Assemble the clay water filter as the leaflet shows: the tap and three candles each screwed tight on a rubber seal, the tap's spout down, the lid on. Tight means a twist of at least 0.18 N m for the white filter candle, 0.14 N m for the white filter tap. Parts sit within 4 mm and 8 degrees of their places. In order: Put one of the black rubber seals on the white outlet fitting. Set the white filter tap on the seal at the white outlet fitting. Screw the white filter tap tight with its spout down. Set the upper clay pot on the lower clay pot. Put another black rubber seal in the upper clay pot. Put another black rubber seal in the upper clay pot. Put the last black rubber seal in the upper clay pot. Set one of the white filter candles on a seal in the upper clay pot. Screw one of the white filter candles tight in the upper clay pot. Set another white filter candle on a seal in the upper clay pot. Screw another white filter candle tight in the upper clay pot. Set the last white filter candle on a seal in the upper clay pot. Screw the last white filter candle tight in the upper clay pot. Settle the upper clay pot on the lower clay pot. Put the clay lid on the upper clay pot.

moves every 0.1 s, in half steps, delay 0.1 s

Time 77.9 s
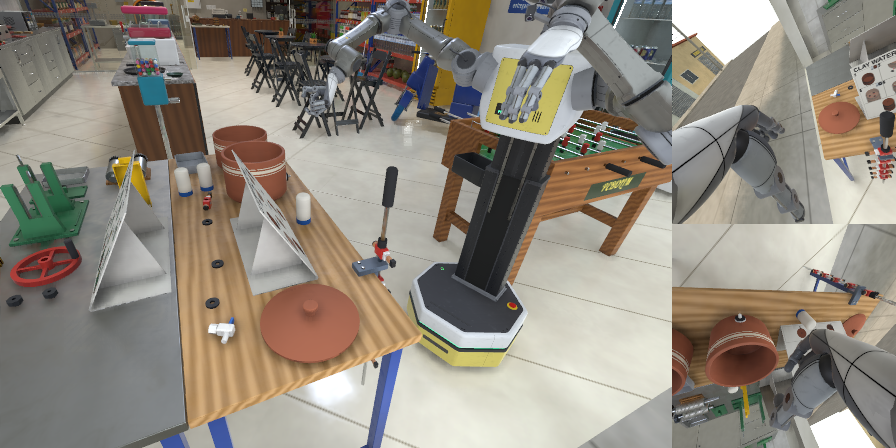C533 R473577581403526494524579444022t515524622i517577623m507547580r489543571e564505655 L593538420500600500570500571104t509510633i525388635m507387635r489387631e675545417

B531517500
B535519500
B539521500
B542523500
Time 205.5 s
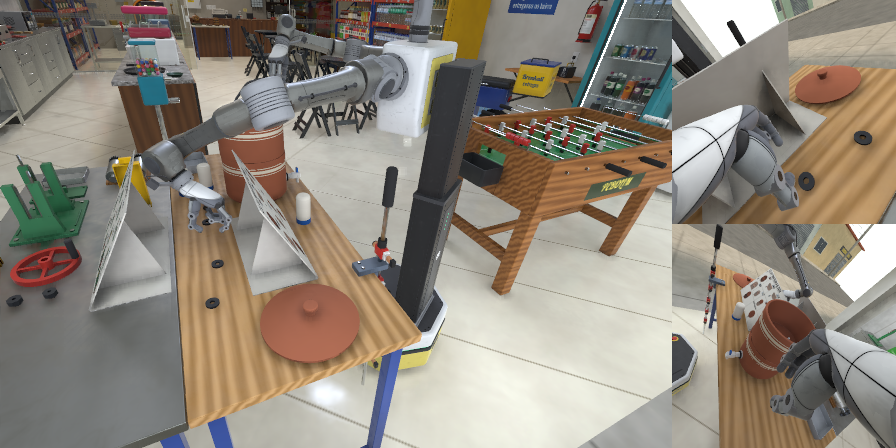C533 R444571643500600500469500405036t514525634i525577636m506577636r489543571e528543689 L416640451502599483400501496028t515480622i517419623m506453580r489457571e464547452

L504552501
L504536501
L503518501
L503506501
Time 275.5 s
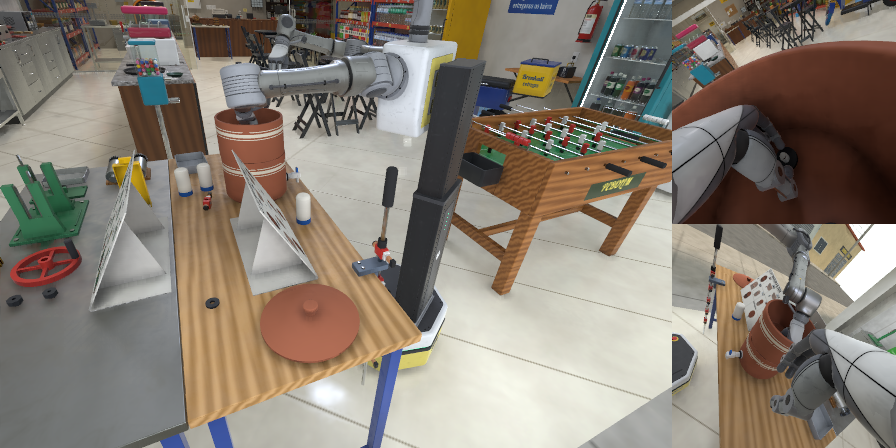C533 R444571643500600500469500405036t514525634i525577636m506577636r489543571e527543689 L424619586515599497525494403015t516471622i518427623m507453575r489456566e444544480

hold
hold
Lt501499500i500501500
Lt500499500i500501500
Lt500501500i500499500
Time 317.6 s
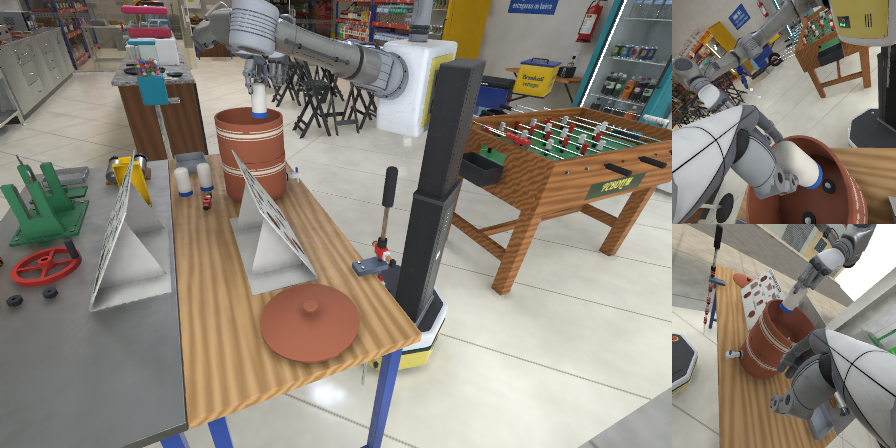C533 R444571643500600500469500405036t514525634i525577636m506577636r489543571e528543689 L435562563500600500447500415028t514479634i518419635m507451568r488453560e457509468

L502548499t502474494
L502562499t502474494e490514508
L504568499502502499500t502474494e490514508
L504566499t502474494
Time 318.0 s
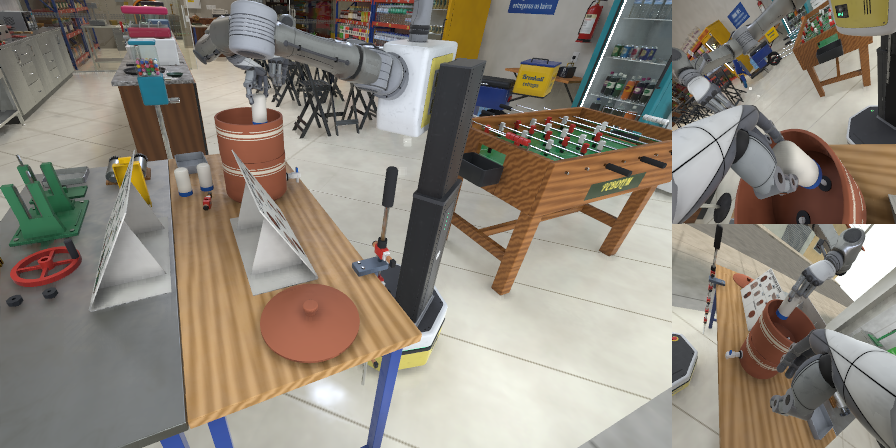C533 R444571643500600500469500405036t514525634i525577636m506577636r489543571e528543689 L434572563500600500447500415028t514479634i518419635m507451568r488453560e456512468

L504562499t502474494
L504558499t502474493
L504544499t502474493
L504528501t502474493
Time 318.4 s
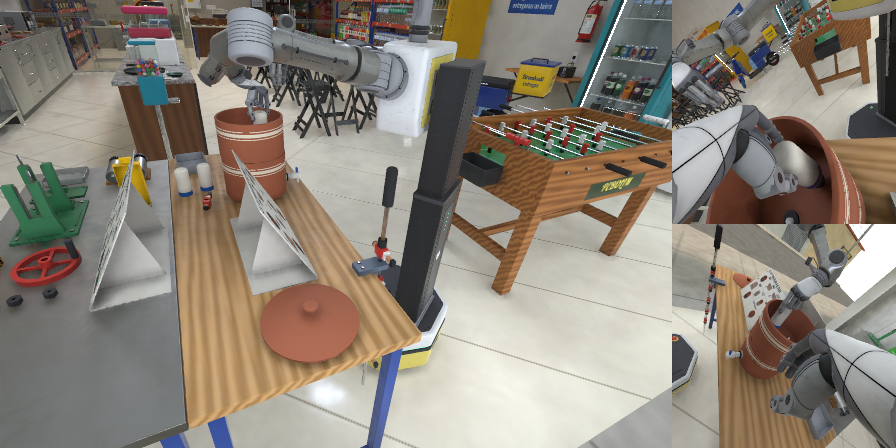C533 R444571643500600500469500405036t514525634i525577636m506577636r489543571e528543689 L434587563501600500446500416028t514479634i518419635m507451568r488453560e454516469

L504516501501500502500t502474494
L504512501t502474494
L504510501t502474494
L503508501t502474494
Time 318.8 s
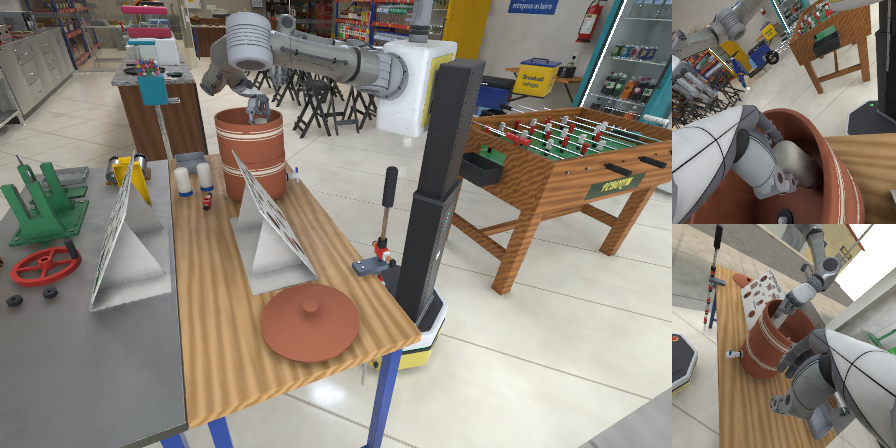C533 R444571643500600500469500405036t514525634i525577636m506577636r489543571e528543689 L434593562500600500446500416028t514479634i518419635m507451568r488453560e453518469

L503506501t503474493
L503506501t503474493
L504504501t503474493
L506504498t503475494
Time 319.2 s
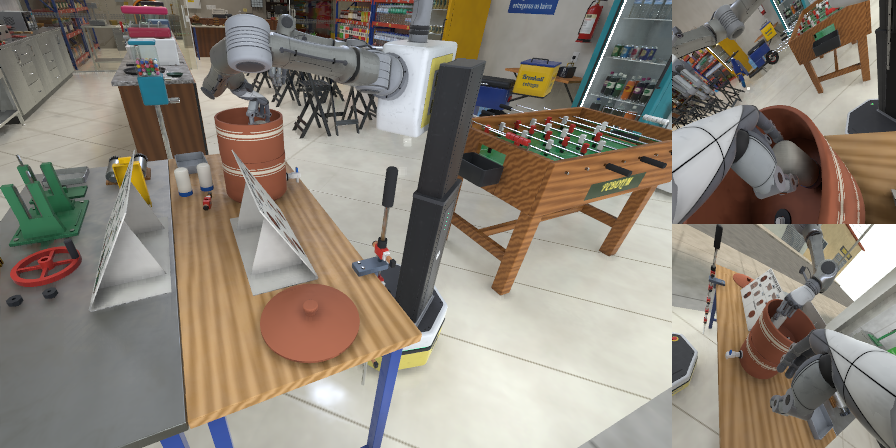C533 R444571643500600500469500405036t514525634i525577636m506577636r489543571e528543689 L434595563500600501446500416027t514479634i517418636m507451568r488453560e453519470

L504504499t503475494
Lt503475494
Lt503475494
Lt503475494
L504504499500504500500t503475494
L504504499500522500500t503475494
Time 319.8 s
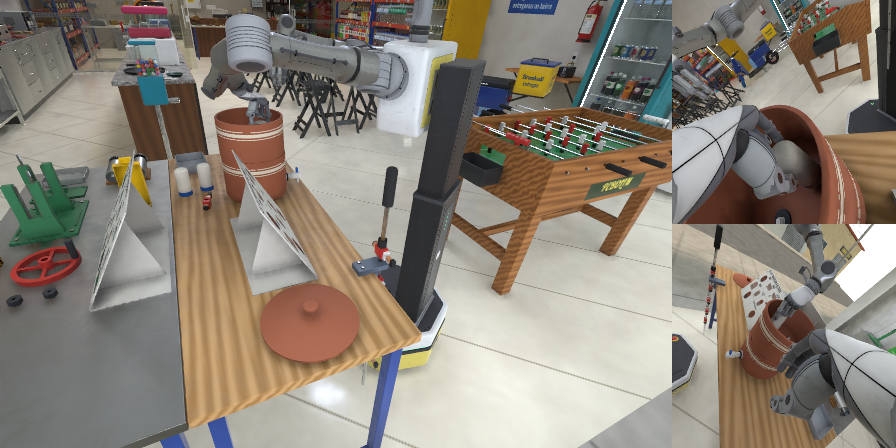C533 R444571643500600500469500405036t514525634i525577636m506577636r489543571e527543688 L434595563500600501446501416028t514479634i517418636m507451568r488453560e453519470

L504504499498544501500t503475494
L504504499498572501500t503475494
L504504499497594499500t503475494
L504504499497602499500t503475494e453512594
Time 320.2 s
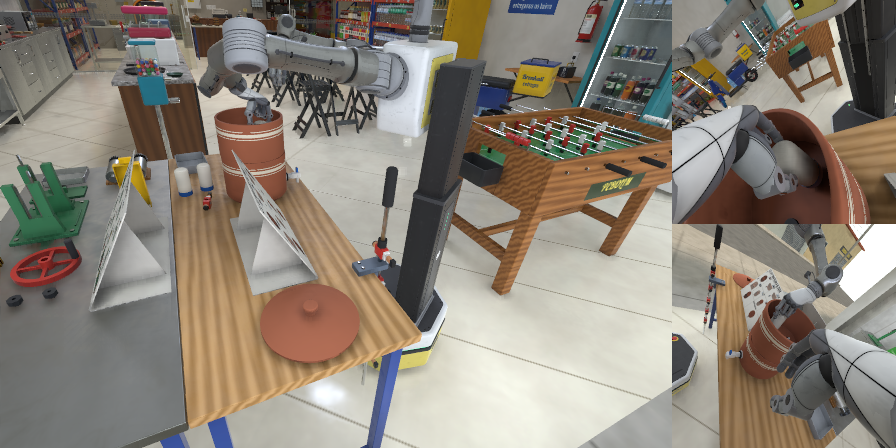C533 R445571643500600500469500405036t514525634i525577636m506577636r489543571e528543688 L434595563499600501422500437027t514479634i517418636m507451568r488453560e448521476

L504504499498604501500t503475494
L504504499496604501500t503475494
L504504499496604501500t503475494
L504504499496604501500t503475494
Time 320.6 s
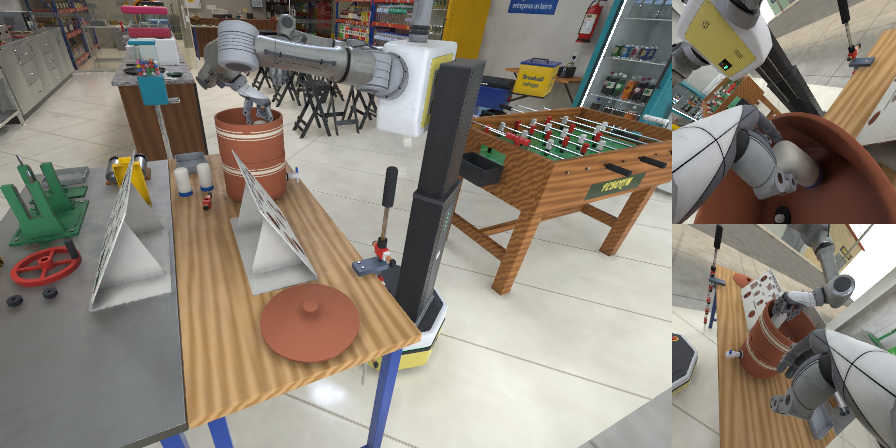C533 R444571643500600500469500405036t514525634i525577636m506577636r489543571e527543689 L434595563500600502400500509028t514479634i517418635m507451568r488453560e440522493

L503504497496604501500t504475494i502526494e486492571
L503504497496604501500
L503504497496604501500e498466558
L504504499498604501500e503454550
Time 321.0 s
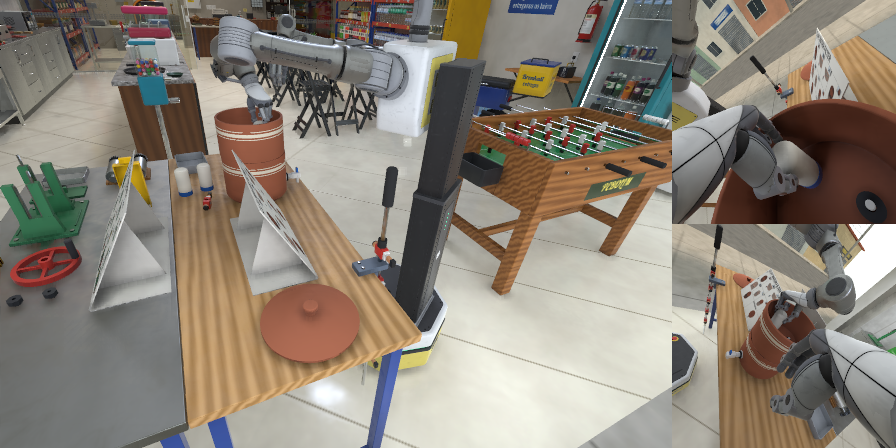C533 R445571643500600500470500405036t514525634i525577636m506577636r489543571e528543688 L434595563501600501436500576028t514479634i516419635m507451568r488453560e437520506

L502504499499604503500e508448540
L501504497499604503500
L503502497498604501500t503474494i503525494e508470505
L501502497498604501500
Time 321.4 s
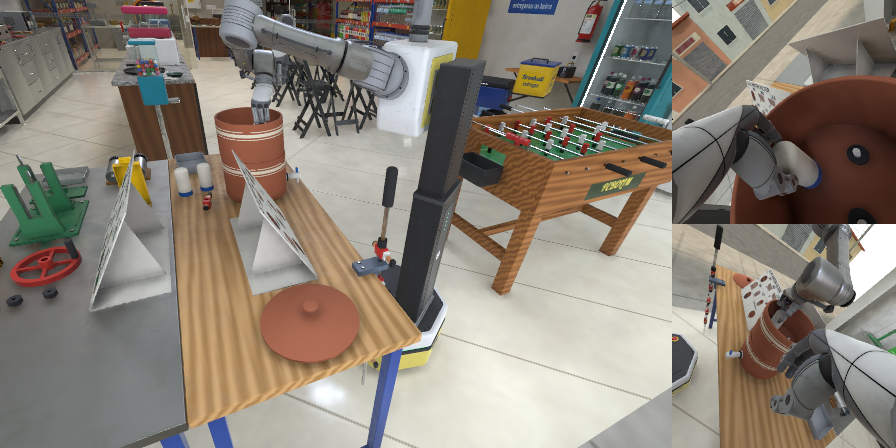C533 R445571643500600500470500405036t514525634i525577636m506577636r489543571e527543688 L434595563500600501508499600028t514479634i516419635m507451568r488453560e439510513

L501504497498604501500t503474494
L503504497501602502500t503474494e515480458
L503502497501602502500t503474494e517490436
L501504497500604500500t503474494
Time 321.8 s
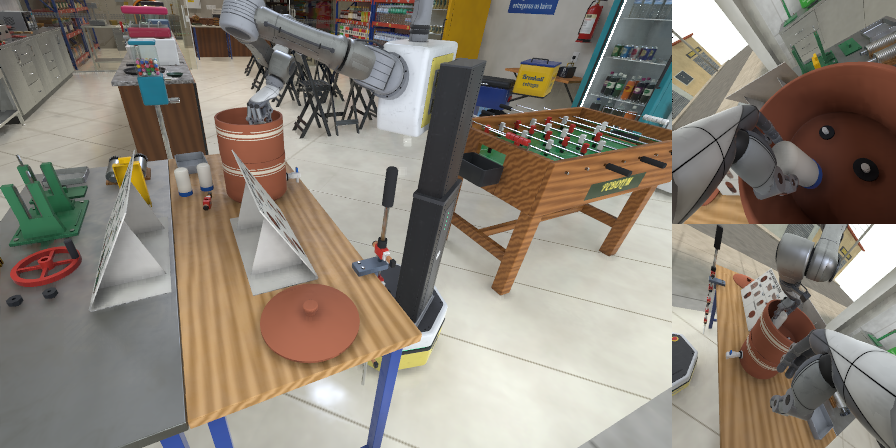C533 R445571643500600500470500405036t514525634i525577636m506577636r489543571e527543688 L435595563500600500575500566028t514479634i516419635m507451568r488453560e442504506

L501504497500604500500t503474494
L503502497501604502500t503474494
L503504497501604502500t503474494e546506394
L503504497502604499500t503474494
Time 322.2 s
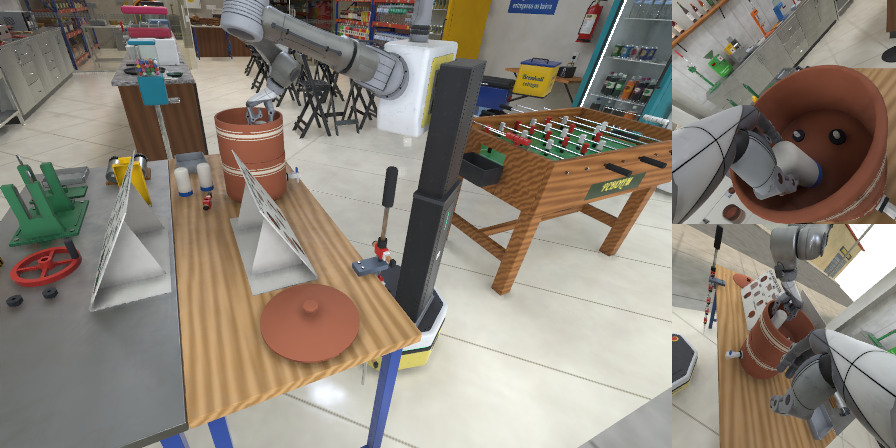C533 R445571643500600500470500405036t514525634i525577636m506577636r489543571e527543688 L435595563500600499600500494028t514479634i515419635m507451568r488453560e449504486

L503504497502600499500t503474494
L503504497502582499500t503474494
L501502497502560499500t503474494
L502502499502534499500t503474494
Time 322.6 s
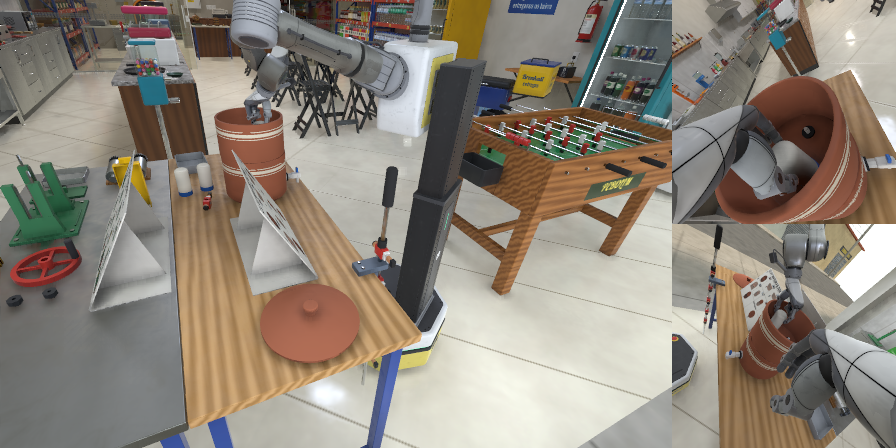C533 R444571643500600500469500405036t514525634i525577636m506577636r489543571e527543688 L435595563500600499572499430028t514479634i515418635m507451568r488453560e458506468

Lt503474494
Lt503474494
Lt503474494
L502504499t502480496i503519496
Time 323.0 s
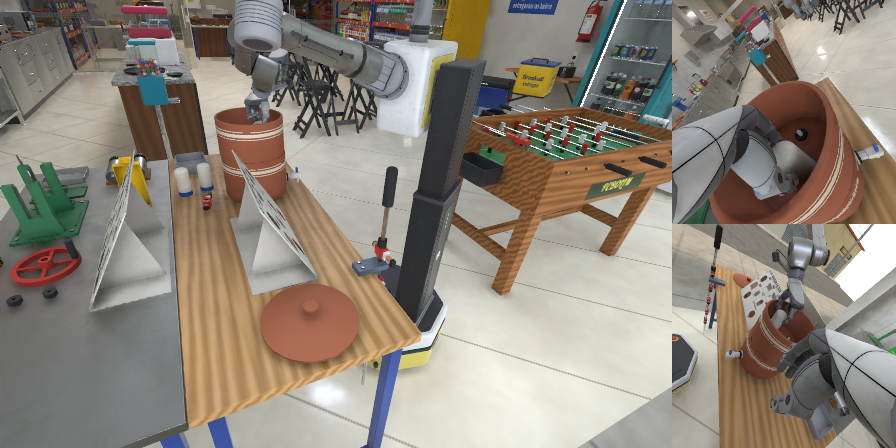C533 R444571643500600500469500405036t514525634i525577636m506577636r489543571e527543688 L435595563500600499561500420028t514479634i516419635m507451568r488453560e460506465

Lt501493499i501507499
Lt500501500i500499500
hold
Lt500501500i500499500
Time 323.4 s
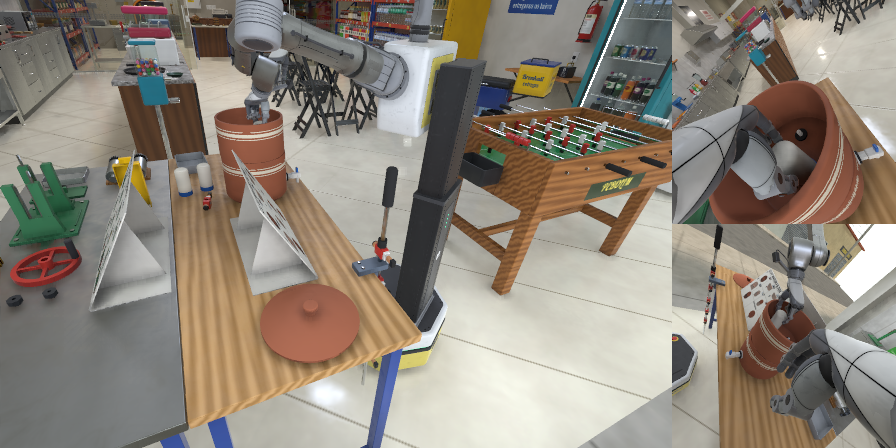C533 R444571643500600500470500405036t514525634i525577636m506577636r489543571e527543688 L435595563500600500561500420030t513481634i516417635m507451568r488453560e460507465

hold
Lt500502500i500497500
Lt499506500i500494500m500501504r500502503
Li500495500m500502507r500501505
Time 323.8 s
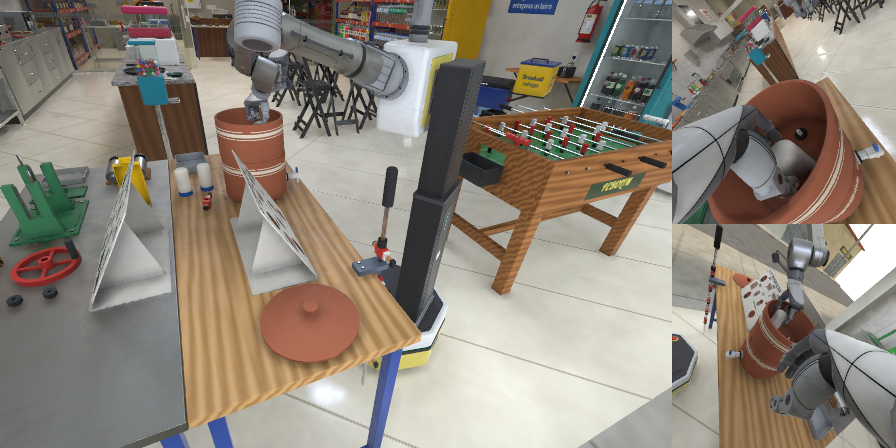C533 R444571643500600500469500405036t514525634i525577636m506577636r489543571e527543688 L434596563500600500561500420033t513482634i516415635m507451568r488453560e460507465

Lt499503500i500498500m500502508r501501506
Lm500501508r501501506
Li500501500r500501505
Lm500499504r500502504
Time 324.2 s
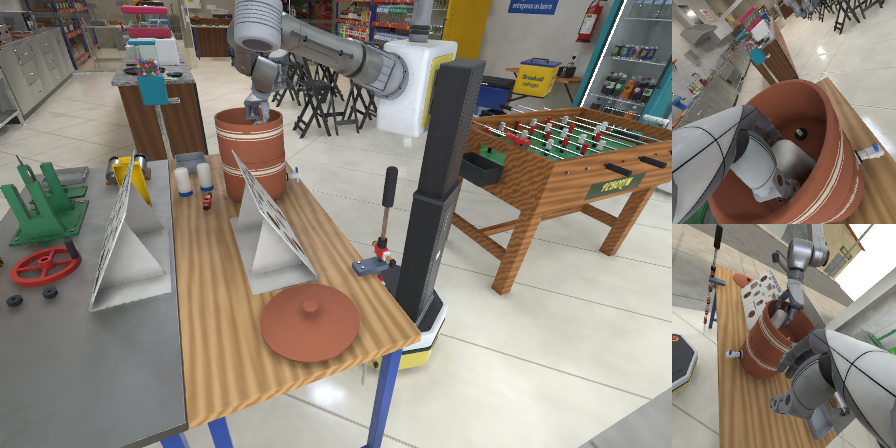C533 R444571643500600500469500405036t514525634i525577636m506577636r489543571e527543688 L434596563500600500561500420038t513487634i516412635m507454577r489455567e460507465

Lr500501503
hold
L504498501500494500500
L504498501500484500500
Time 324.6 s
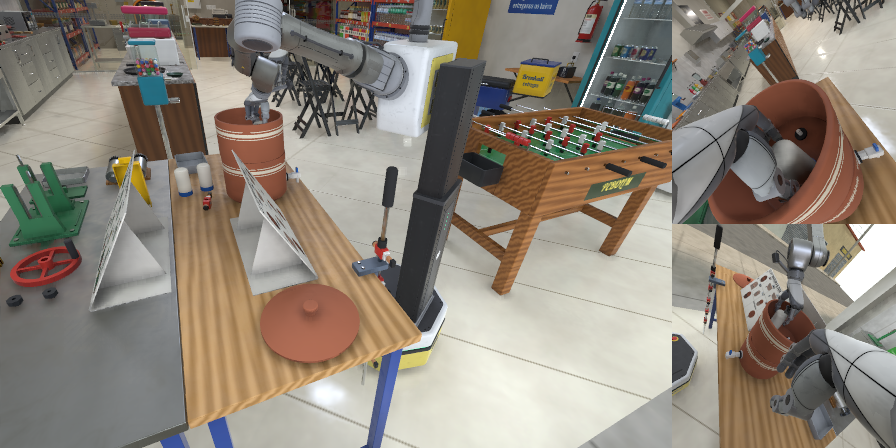C533 R444571643500600500469500405036t514525634i525577636m506577636r489543571e527543688 L434596563500600500561500421038t513486634i516412635m507453580r489456571e460507465

L504500501500454500500
L504498501500424500500
L503496503499406503500
L501496504499396503500e442488609
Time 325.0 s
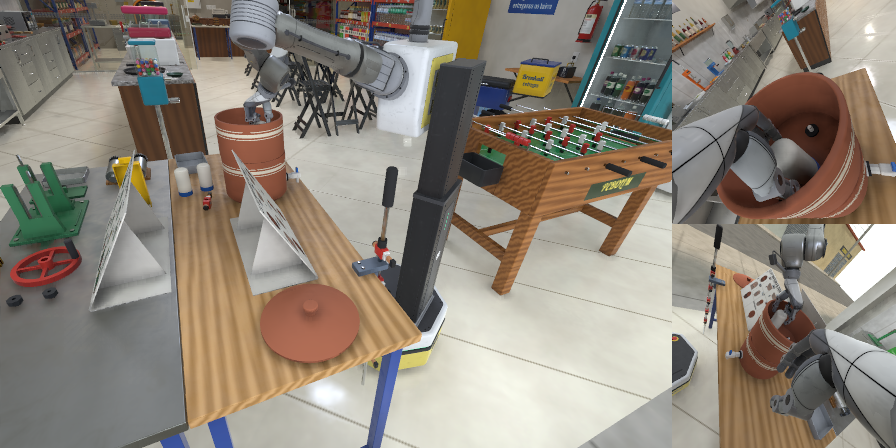C533 R444571643500600500469500405036t514525634i525577636m506577636r489543571e528543688 L435596562501600500588499452038t513486634i516412635m507453580r489456571e457506470

L501496504498394501500
L503498503496394501500
L503498501496394501500
L504498501496394501500e466512604
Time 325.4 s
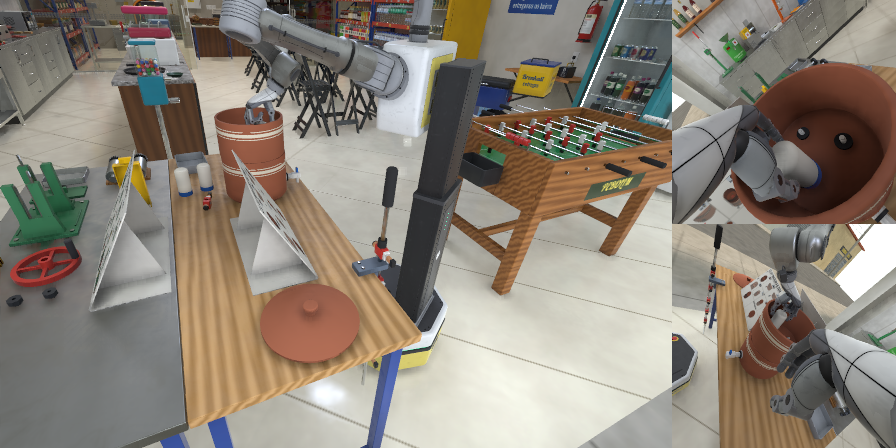C533 R444571643500600500469500405036t514525634i525577636m506577636r489543571e527543688 L434596563500600501596499529038t513486634i516412635m507453580r489456571e446505491

L504498501496396499500
L504498501496396499500
L504500501497394499500e483528553
L503500501499394498500e489518540
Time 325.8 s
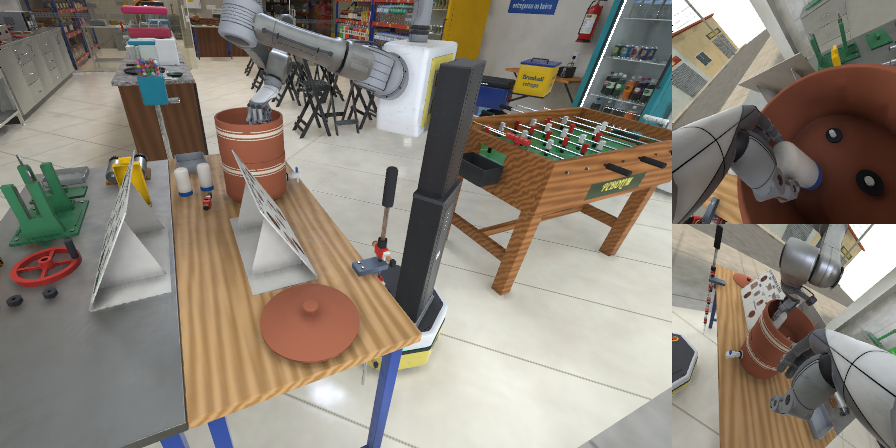C533 R444571643500600500469500405036t514525634i525577636m506577636r489543571e527543688 L434596563500600500546500589038t513486634i516412635m507453580r489456571e440509508

L502498499499396498500
L504498499499396498500
L504500499499394498500e493528494
L502498499500394500500
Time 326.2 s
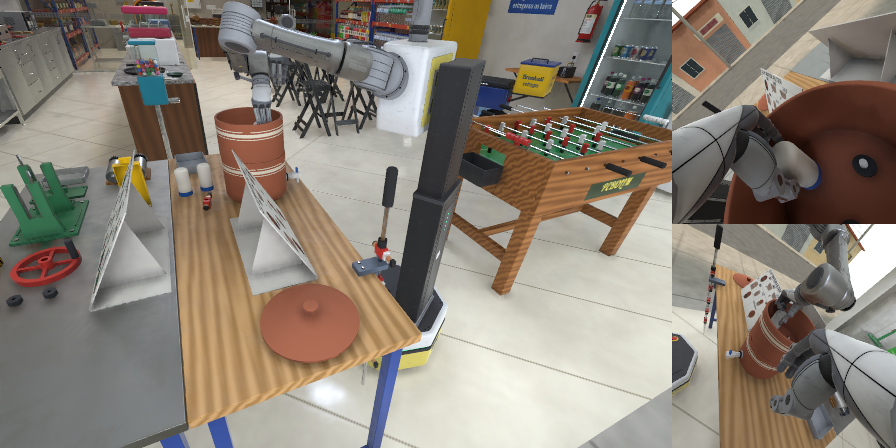C533 R444571643500600500469500405036t514525634i525577636m506577636r489543571e528543689 L435596563500600500470500595038t513486634i516412635m507453580r489456571e438513512

L502498499500394500500
L504498499502394499500
L502498499502396499500
L502498499504396499500e513508438
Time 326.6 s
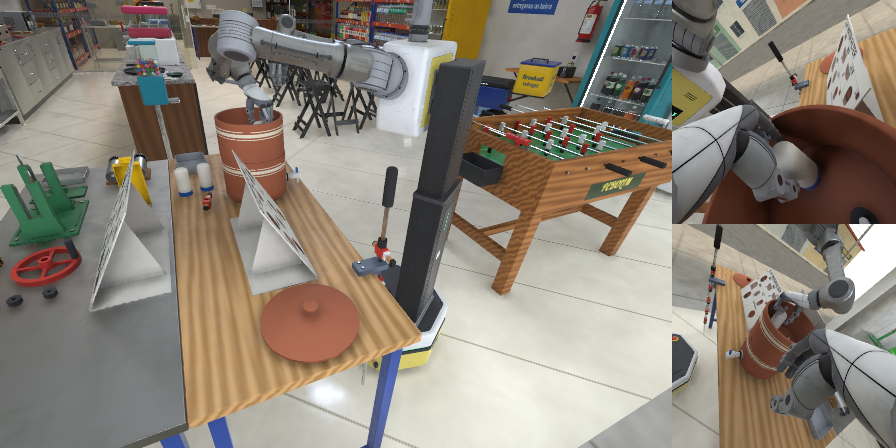C533 R444571643500600500469500405036t514525634i525577636m506577636r489543571e528543689 L434596563500600499411500545038t513486634i516412635m507453580r489456571e438518504

L504498499504394499500
L504496499502394499500
L503496501503394501500
L503496501503394501500
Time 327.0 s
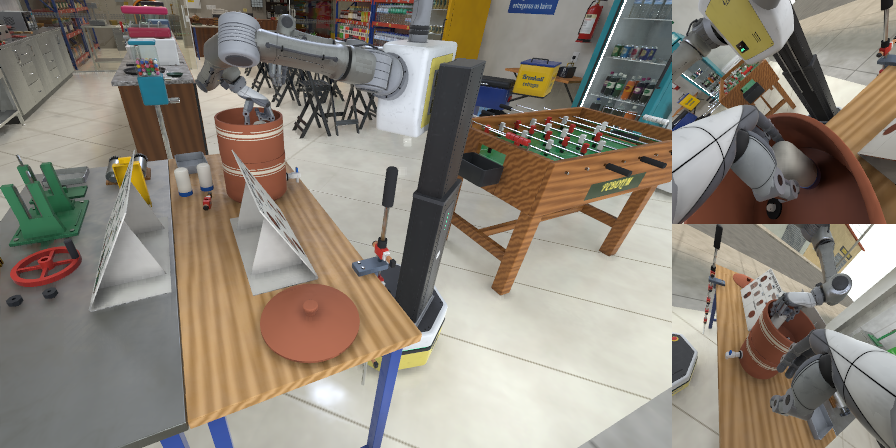C533 R444571643500600500469500405036t514525634i525577636m506577636r489543571e528543689 L434596562500600499405499469038t513486634i516412635m507453580r489456571e443518488

L504496499504394501500
L504496499504394501500e549482425
L503496501504394501500
L503496501503398501500
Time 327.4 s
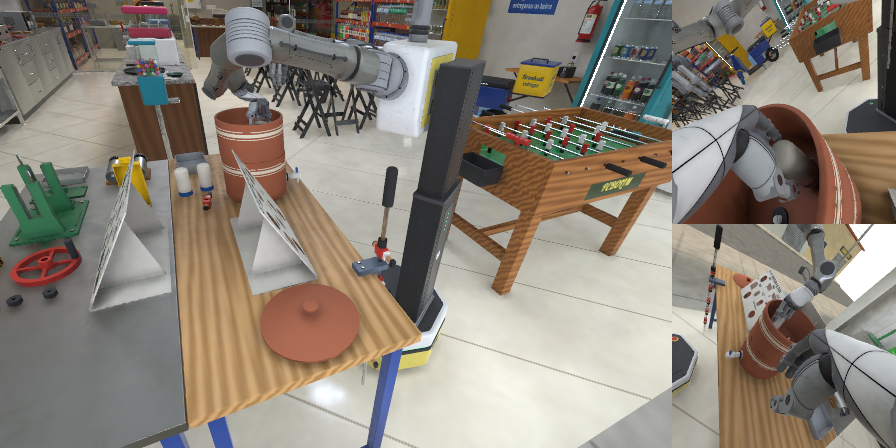C533 R444571643500600500469500405036t514525634i525577636m506577636r489543571e528543689 L434596562500600499456499410038t513486634i516412635m507453580r489456571e453515471

L504496501503414501500
L503496503503438501500
L503496501503466501500
L503496501
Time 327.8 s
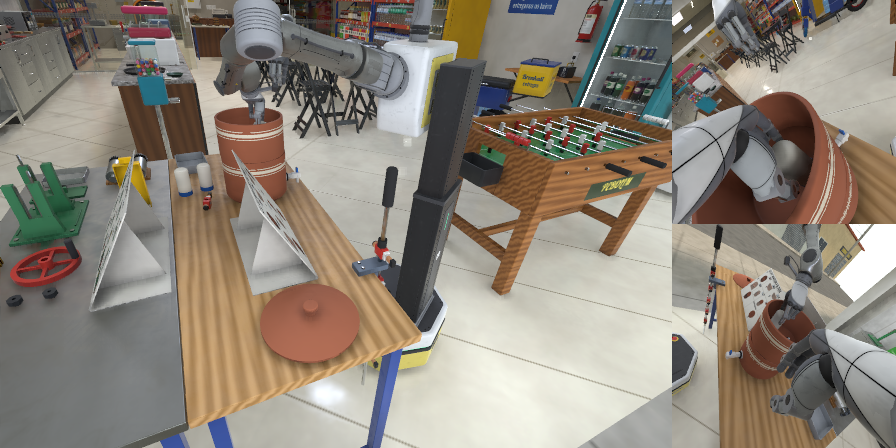C533 R445571643500600500469500405036t514525634i525577636m506577636r489543571e528543689 L434595563500600499511499401038t513486634i516412635m507453580r489456571e460511463

hold
hold
Lt500501500i500502500
Lt500498500i500505500
hold
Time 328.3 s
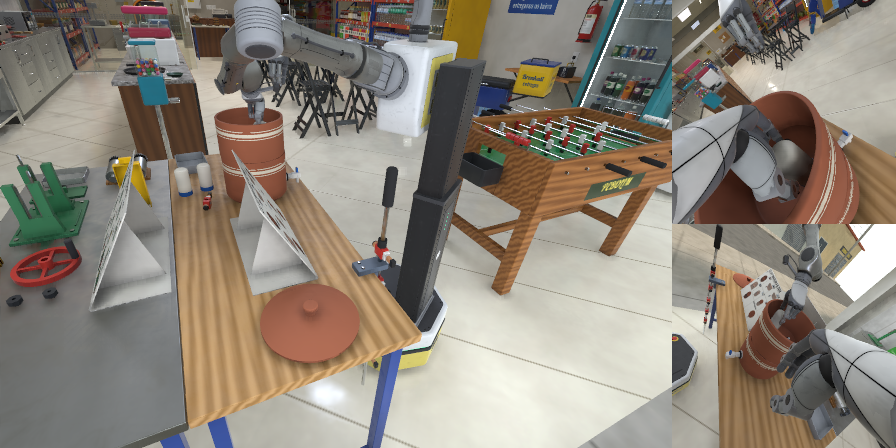C533 R444571643500600500470500405036t514525634i525577636m506577636r489543571e527543688 L434595563500600500513500401037t513487634i516413635m507453580r489456571e460510463

Li500505500
Lt500498500i501500500
Lt500498500
Lt500497500
Lt501497500
Lt501497500
Lt501497500
Lt501497500
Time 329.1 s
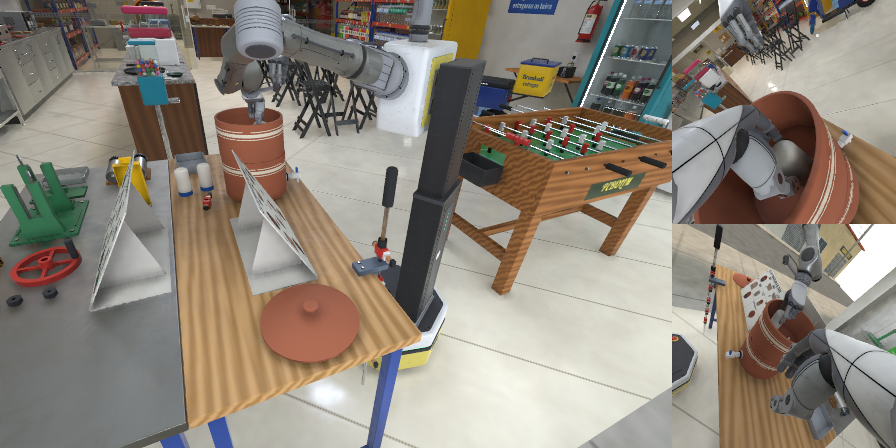C533 R444571643500600500470500405036t514525634i525577636m506577636r489543571e528543689 L434595563500600500513500401031t513481634i517415635m507453580r489456571e460510463

Lt501497500
Lt500496500i500506500
Lt501486498i501515498m500500497r500500497
Lt502477495i502524495
Lt502475494i503525494m500500496r500500497
Lt502473493i502526494m500500497r500500497
Lt502474493m500500497r500500497
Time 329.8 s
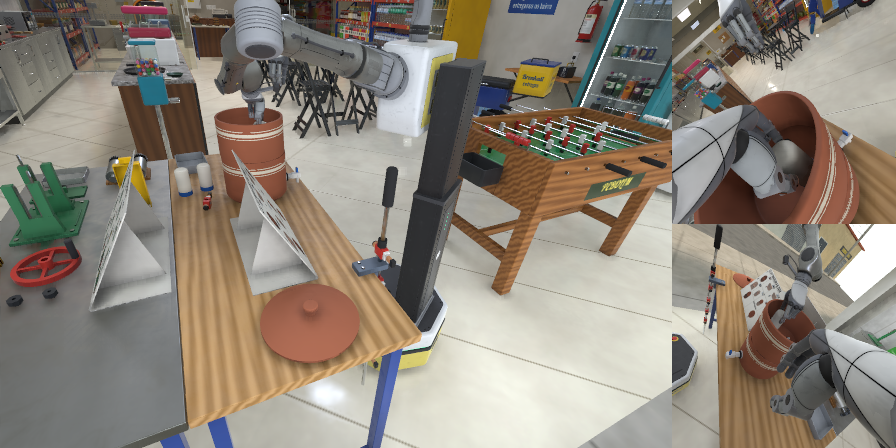C533 R444571643500600500469500405036t514525634i525577636m506577636r489543571e528543689 L434595563500600500513500401027t514479634i517418635m507453577r489456568e460510463

L506496500t502474493i502526494m500500497r500500497
Lt502474493m500500497r500499497
Lt502475494m500500497r500499497
L504496501500502500500t502475494m500500497r500499497
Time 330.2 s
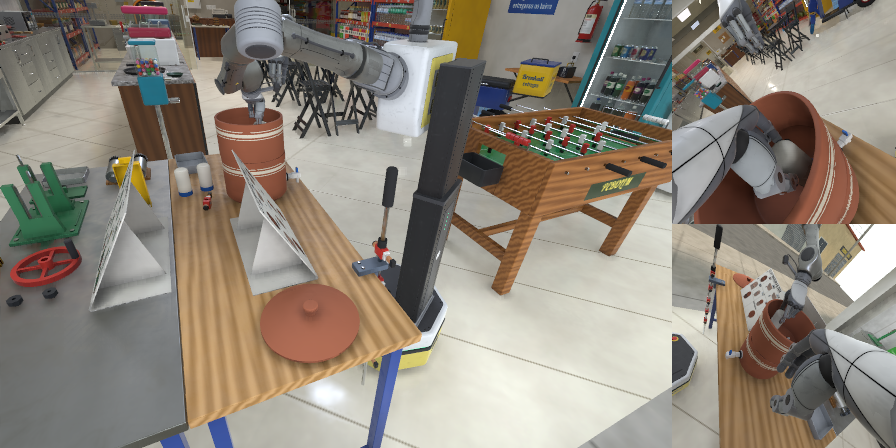C533 R444571643500600500469500405036t514525634i525577636m506577636r489543571e528543689 L434595563500600500513500401027t514478634i515417635m507452573r489456565e460510463

L504496501500506500500t502475494m500500497r500499497
L504496501500526500500t501475494m500500497
L504498499500552500500t501475494i504527494m500499498r500499499
L504498499500576500500t501475494m500499498r500499499
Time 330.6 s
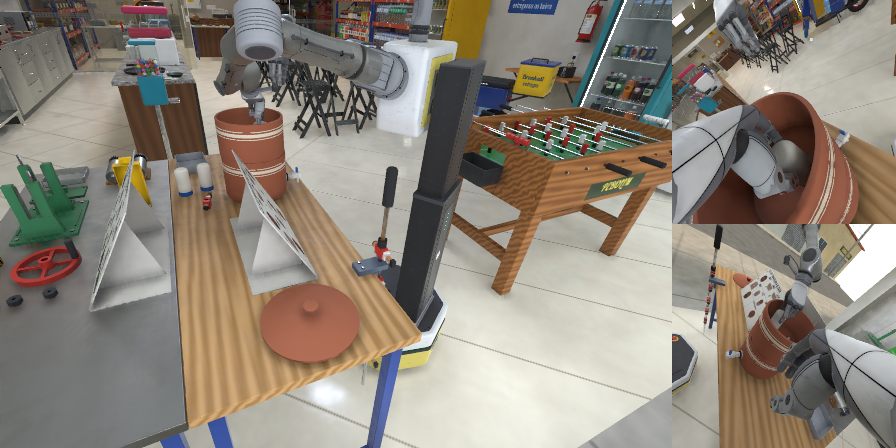C533 R444571643500600500469500405036t514525634i525577636m506577636r489543571e528543689 L435595563500600500504500400027t514478634i515417635m507452569r489454561e460511463

L504498499500592500500t501475493
L504498501500600500500t501475493e449518565
L504498501500602500500t501475493
L504498499498600501500t501475493
